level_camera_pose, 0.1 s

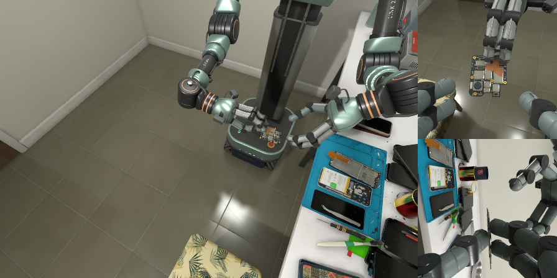R 132 490 355, 88 19 -43, 17 -98 -7, 0, tips 0 -6 145, 12 10 146, -12 10 146. L 210 454 325, -74 66 12, 23 9 97, 62, tips 0 41 146, 12 -39 146, -12 -39 147. Camera 1478, -3 84 55, 100 4 0
R533622339588519457517402493000t500500500i500500500m500500500 L552614331426566512523509597062t500500500i500500500m500500500

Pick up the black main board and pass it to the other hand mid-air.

Rt500507497i500492496m500491496 L547618332427567512524509597063
